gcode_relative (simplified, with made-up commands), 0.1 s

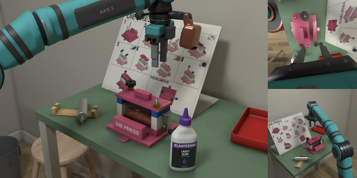R 651 -412 235, 0 0 -100, 100 -8 0, 48. Camera -274 -767 578, 82 40 -41, 43 -90 -1

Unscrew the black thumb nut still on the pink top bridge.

G91 G1 X-0.2 Y14.2 Z-0.1 A-0.1 B0.0 C-10.7 S47.6
